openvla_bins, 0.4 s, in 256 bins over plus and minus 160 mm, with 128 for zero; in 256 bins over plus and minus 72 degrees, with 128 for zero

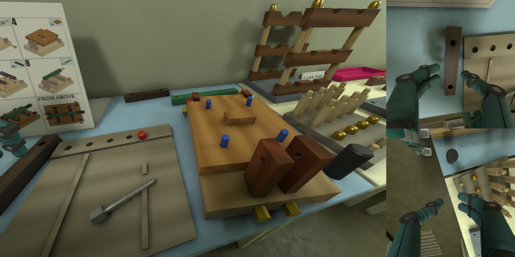R 379 -25 157, 0 74 67, -3 -67 74, 27, tips 0 -22 146, 12 22 147, -12 22 146. L -345 45 232, 12 75 65, 98 -19 4, 39, tips 0 29 146, 12 -28 147, -12 -28 147. Base. Head 0 40. Camera 242, 0 -77 -64

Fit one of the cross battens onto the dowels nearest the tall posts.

128 128 128 128 128 128 56 128 128 128 128 128 128 128 128 128 129 131 130 128 128 128 80 128 128 128 128 128 128 128 128 128 128 128 128 128 128
